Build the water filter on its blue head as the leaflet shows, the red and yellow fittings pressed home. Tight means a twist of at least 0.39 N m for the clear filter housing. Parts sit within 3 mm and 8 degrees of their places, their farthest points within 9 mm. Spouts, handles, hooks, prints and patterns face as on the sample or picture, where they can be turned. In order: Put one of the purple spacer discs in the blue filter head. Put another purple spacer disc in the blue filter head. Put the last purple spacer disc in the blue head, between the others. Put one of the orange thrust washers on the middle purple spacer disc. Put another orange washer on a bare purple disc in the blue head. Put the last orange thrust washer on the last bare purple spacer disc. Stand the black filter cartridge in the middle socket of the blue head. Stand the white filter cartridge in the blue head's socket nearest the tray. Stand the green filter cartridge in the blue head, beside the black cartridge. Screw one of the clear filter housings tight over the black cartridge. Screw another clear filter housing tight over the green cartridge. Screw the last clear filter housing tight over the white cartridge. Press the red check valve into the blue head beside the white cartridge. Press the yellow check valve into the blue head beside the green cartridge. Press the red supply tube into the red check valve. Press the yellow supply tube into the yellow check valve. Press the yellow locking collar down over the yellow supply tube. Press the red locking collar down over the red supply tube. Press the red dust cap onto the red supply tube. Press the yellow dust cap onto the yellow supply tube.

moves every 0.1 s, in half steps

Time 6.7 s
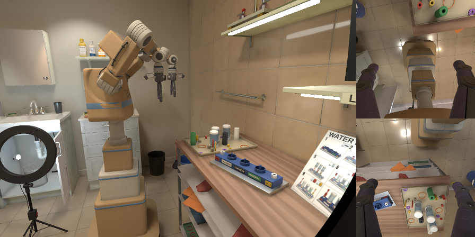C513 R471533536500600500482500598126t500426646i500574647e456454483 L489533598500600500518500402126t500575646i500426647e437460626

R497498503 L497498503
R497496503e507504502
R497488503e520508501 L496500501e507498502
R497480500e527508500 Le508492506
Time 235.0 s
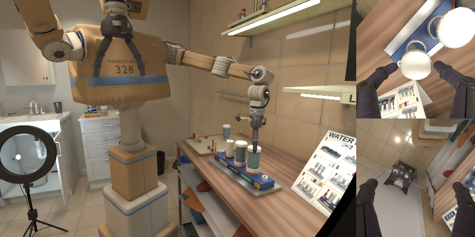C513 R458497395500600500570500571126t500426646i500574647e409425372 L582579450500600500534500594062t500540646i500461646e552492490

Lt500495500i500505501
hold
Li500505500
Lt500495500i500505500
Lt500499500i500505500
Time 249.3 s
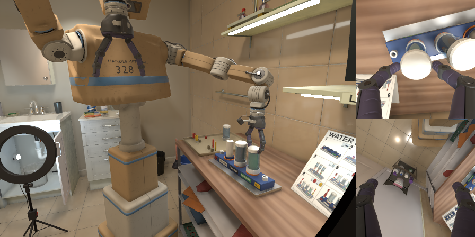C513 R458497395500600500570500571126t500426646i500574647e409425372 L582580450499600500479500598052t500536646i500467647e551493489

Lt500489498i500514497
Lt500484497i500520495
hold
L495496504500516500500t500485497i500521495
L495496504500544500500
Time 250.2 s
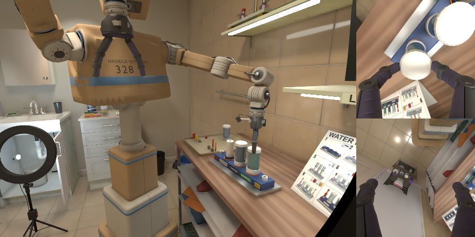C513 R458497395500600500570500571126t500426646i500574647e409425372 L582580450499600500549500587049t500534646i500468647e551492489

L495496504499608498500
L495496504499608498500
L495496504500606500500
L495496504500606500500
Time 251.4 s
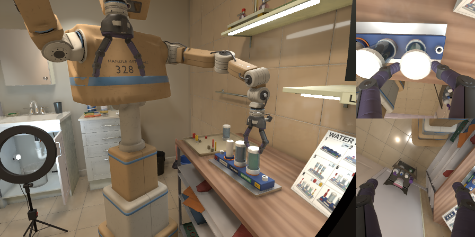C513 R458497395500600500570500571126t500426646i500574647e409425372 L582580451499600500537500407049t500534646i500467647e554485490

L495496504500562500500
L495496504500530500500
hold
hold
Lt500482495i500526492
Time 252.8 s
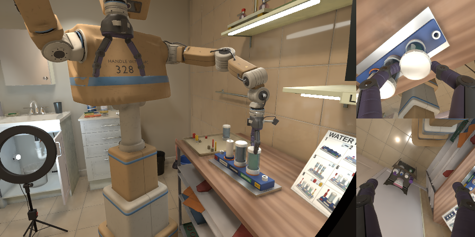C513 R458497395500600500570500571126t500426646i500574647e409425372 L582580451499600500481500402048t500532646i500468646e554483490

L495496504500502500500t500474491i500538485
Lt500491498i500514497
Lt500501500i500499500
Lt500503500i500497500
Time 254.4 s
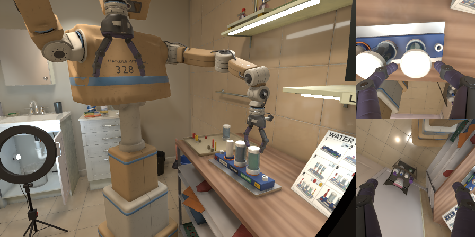C513 R458497395500600500570500571126t500426646i500574647e409425372 L582579451500600500546500411063t500540646i500461647e554485491

L494494502500400500500
L495494504500406500500
L495494504500424500500
L495496504500456500500
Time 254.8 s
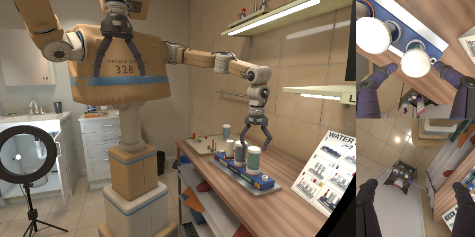C513 R458497395500600500570500571126t500426646i500574647e409425372 L582578451500600500589500455063t500540646i500461647e554487492

L495496504500482500500
hold
L494496502500500500500
L497494503
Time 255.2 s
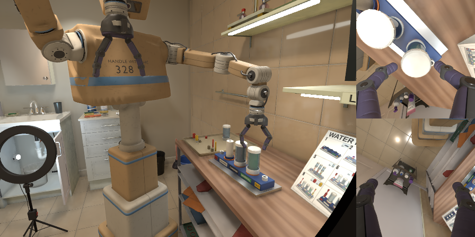C513 R458497395500600500570500571126t500426646i500574647e409425372 L581578451500600500593500463063t500540646i500461647e554487492

L497490503
L497482503
L495470504
L495462504
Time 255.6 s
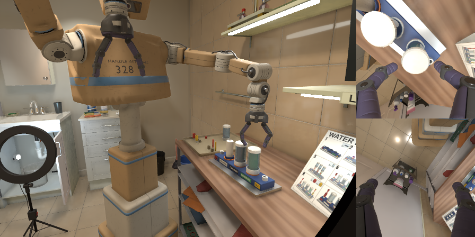C513 R458497395500600500570500571126t500426646i500574647e409425372 L582574451500600500593500463063t500540646i500461647e555485493

L494468502e503476500
L494476502
L495486504
hold
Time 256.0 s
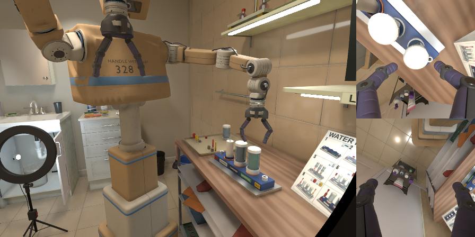C513 R458497395500600500570500571126t500426646i500574647e409425372 L582571451500600500593500463063t500540646i500461647e556481494

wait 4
L496498501
hold
hold
hold
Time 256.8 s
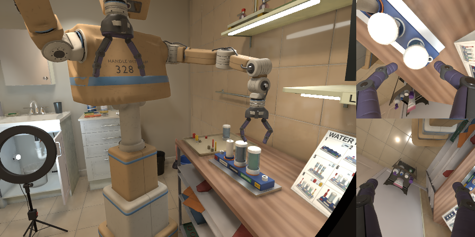C513 R458497395500600500570500571126t500426646i500574647e409425372 L582571451500600500593500463063t500540646i500461647e556482494

B496502500
B485508500
B472516500
B462521500
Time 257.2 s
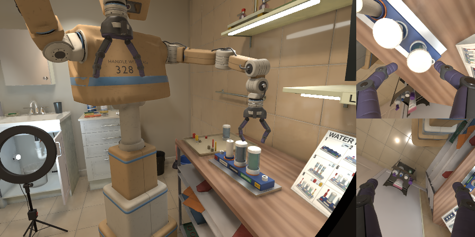C513 R457497399500600501570500571126t500426646i500574647e407425378 L580571455500600501593500463063t500540646i500461647e555481500

B458522500
B463519500
B477512500
hold
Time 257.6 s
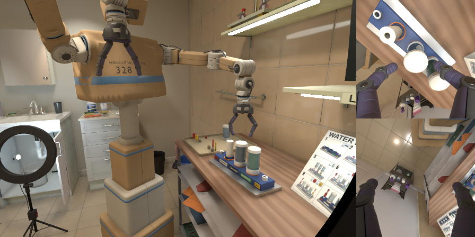C513 R451496418500600499570500571126t500426646i500574647e402425393 L574570474500600499593500463063t500540646i500461647e549482515

hold
hold
hold
hold
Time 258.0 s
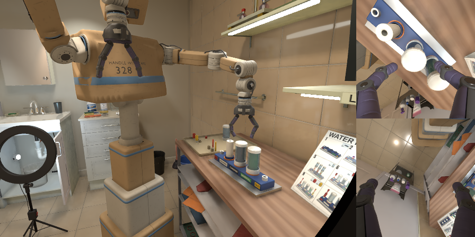C513 R452497415500600501570500571126t500426646i500574647e402425394 L575571471500600500593500463063t500540646i500461647e549482515

hold
hold
hold
hold
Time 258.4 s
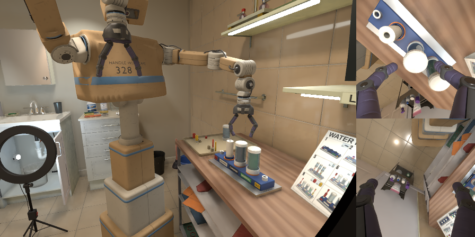C513 R451497416500600500570500571126t500426646i500574647e402425394 L575571473500600500593500463063t500540646i500461647e549482515

hold
L498496515500498500500t500504500i500496500
L499498533500494500500e511492528
L502500560500488500500e523486557
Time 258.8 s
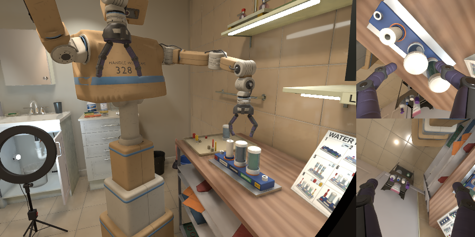C513 R451497416500600500570500571126t500426646i500574647e402425394 L575571475500600500593500464068t500543646i500458647e551481518

L503502582500484500500e529488578
L506506601500480500500e527494594
L507506608500478500500e521502596
L508506615500476500500e513502603
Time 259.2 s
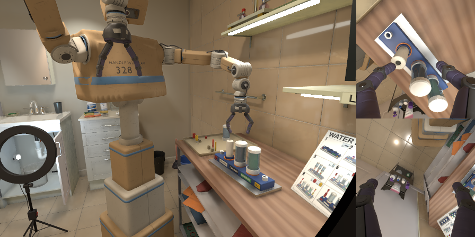C513 R452497416500600500570500571126t500426646i500574647e402425394 L576572491500600500597500475070t500544646i500457647e557479538

L508506612500478500500
L508506610500478500500
L510504611501478502500
L508504612501478502500
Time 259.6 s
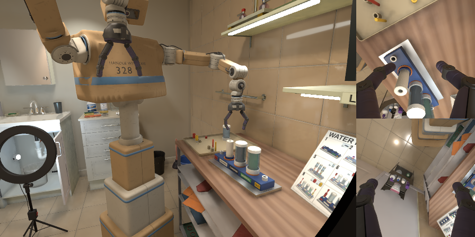C513 R452497416500600500570500571126t500426646i500574647e402425394 L579574516500600500600500493070t500544646i500457647e556479558

L505506612500478500500
L507506611500478500500
L508506612500476500500
L508504610500476500500
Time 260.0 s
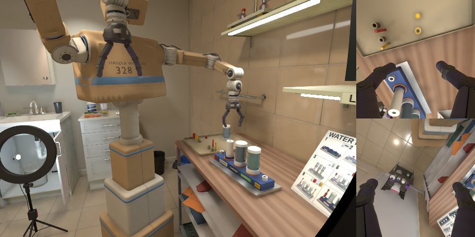C513 R452497417500600500570500571126t500426646i500574647e402425394 L581576539500600500600500509070t500544646i500457647e552479575

L510506611500476500500
L508506610500478500500
L507506611502478499500
L508506610502478499500
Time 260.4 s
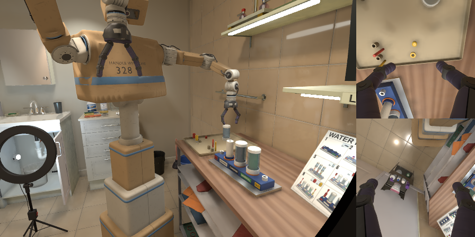C513 R452497416500600500570500571126t500426646i500574647e402425394 L584578562500600500597500525070t500544646i500457647e546478587

L507508611500478500500
L508510610500478500500
L507512608502478499500
L508512597502480499500
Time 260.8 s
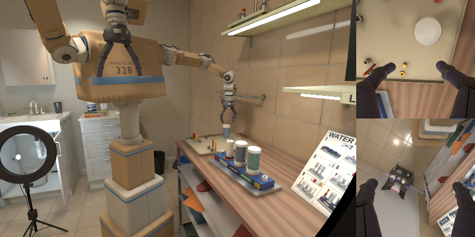C513 R452497416500600500570500571126t500426646i500574647e402425394 L586581585500600500591500540070t500544646i500457647e542478592

L506514583502482499500
L502518551
L498518525502494499500
L498510507
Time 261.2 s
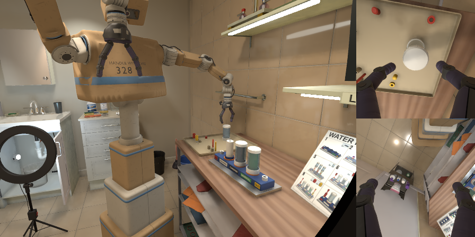C513 R452497416500600500570500571126t500426646i500574647e402425394 L587585597500600500588500548070t500544646i500457647e543480591

hold
hold
L496496501
L496498501
